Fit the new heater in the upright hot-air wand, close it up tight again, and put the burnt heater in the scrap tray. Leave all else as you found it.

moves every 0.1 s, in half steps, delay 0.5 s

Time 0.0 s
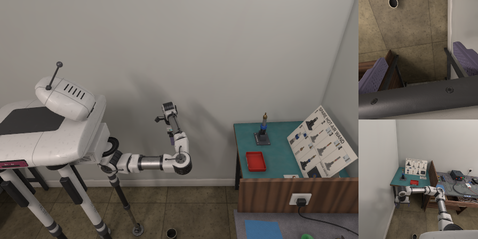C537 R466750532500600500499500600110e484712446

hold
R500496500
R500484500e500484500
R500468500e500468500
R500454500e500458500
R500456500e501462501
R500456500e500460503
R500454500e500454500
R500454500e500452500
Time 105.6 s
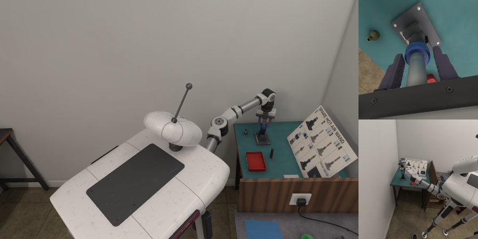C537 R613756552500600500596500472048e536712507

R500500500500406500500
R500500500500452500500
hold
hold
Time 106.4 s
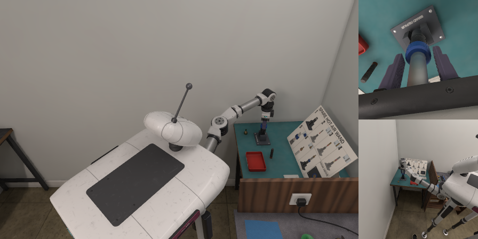C537 R613756552500600500529500596048e536711507

R500500500500500500461
hold
R500500500500510500500
R500500500500550500500
R500500500500594500500
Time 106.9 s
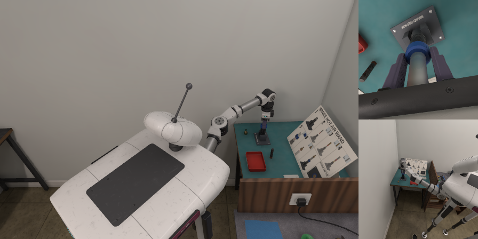C537 R613756552500600500529500596039e536710507

R500500500500618500500
R500500500500622500500
R500500500500622500500
R501500501500622500500
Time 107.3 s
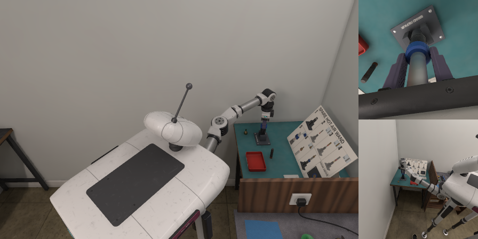C537 R613756552500600500536500593039e536711507

R501500501500622500500
R501500501500622500500
R501500501500622500500
R503500500500622500500
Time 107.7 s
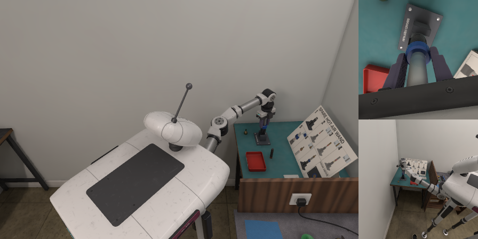C537 R613756552500600500594500535039e536711507

R503500500500622500500
R503500500500622500500
R503500500500622500500
R503498500499622499500
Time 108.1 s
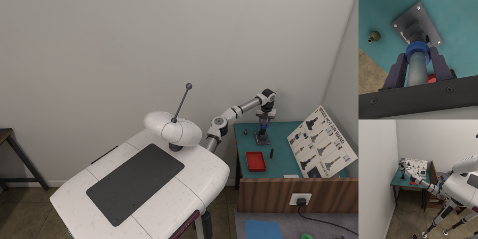C537 R613756552500600500586500449039e536712508

R503498500499622499500
R504498498499622499500
R504498498499622499500
R503498497499624499500
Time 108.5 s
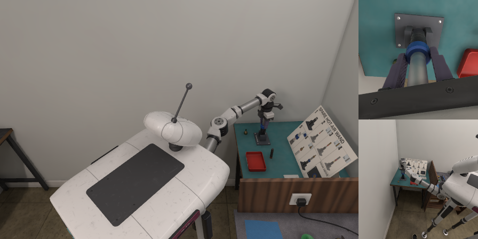C537 R613756553499600500514500401039e536712508

R503498497499624499500
R503498497500622500500
R503498497500622500500
R501498496500614500500
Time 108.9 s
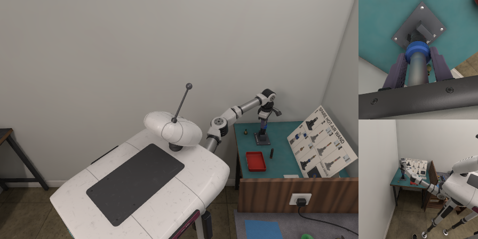C537 R613756553500600500424500435039e536712508

R501498496500572500500
R501498496499528501500
hold
hold
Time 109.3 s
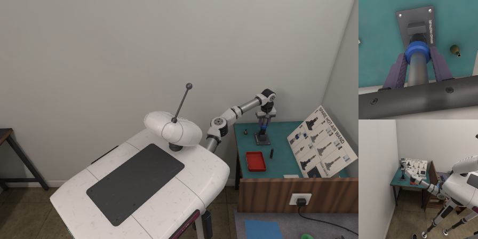C537 R613756553500600501400500509039e536713508

R500500500500500500500
hold
hold
hold
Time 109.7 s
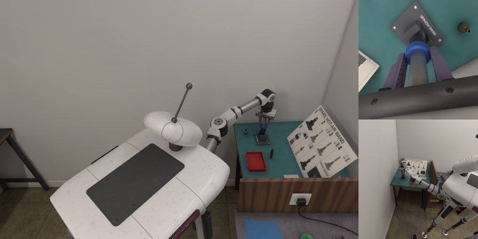C537 R613756553500600500414500550039e536713508

R500500500500500500514
R500500500500500500509
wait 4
R500500500500496500500
R501498499500458500500
R500498497500412500500
R500500497500386500500
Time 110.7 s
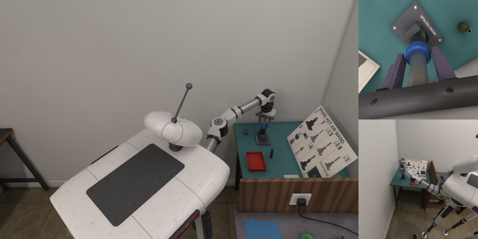C537 R613756553500600500414500551048e536713508

R500500500500378500500
R500500500499378499500
R500500500499378499500
R499500501500378500500
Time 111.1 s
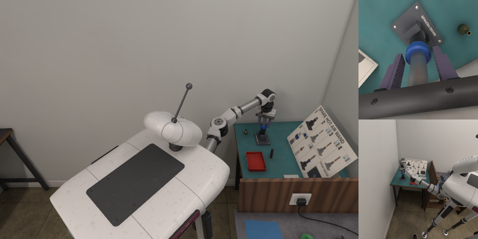C537 R613756553500600500408500540048e536713508

R500500500500378500500
R500500500500378500500
R500500500500378500500
R500500500500378500500
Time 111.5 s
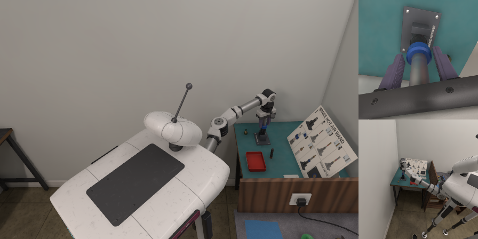C537 R613756552500600500415500447048e536712508

R500500500500378500500
R500500500500378500500
R500500500500378500500
R500500500500378500500
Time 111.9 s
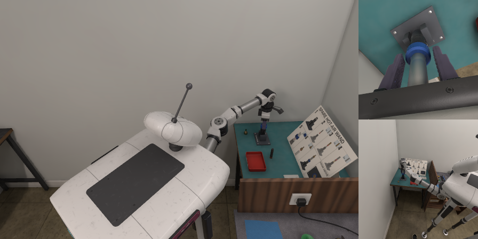C537 R613756552500600500489500401048e536712508

R500500500500378500500
R500500500500378500500
R500500500500378500500
R500500500500378500500
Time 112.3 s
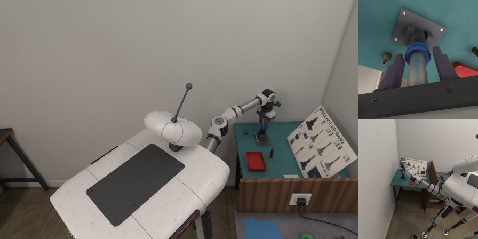C537 R613756552500600500571500430048e536711507

R500500500500378500500
R500500500500378500500
R500500500500382500500
R500500500500420500500
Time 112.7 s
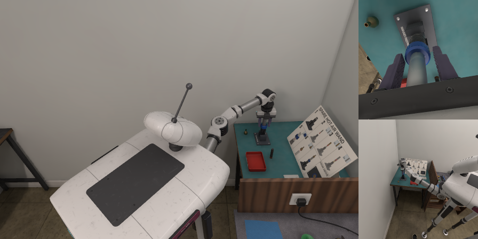C537 R613756552500600500600500501048e536711507

R500500500500466500500
hold
hold
R500500500500500500460
